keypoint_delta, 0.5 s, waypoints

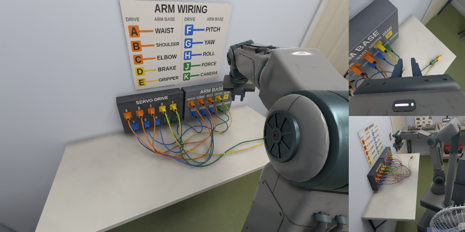R 279 286 537, 32 87 38, 90 -16 -39, 23. Base. Head 6 36. Camera 464, 0 58 81, 100 0 0

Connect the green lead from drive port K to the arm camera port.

R534553508568499441536489407 B500500500
